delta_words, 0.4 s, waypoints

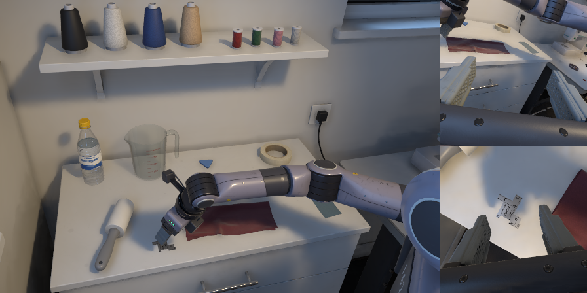R -86 707 662, -36 89 28, 59 -2 81, 64. L 52 614 365, 31 7 95, 94 -13 -30, 94. Camera 772, 3 56 83, 100 -5 0

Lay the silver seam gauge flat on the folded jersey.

R left 18 up 1 near 7 tipaway 2 cw 13 tipleft 3 L right 0
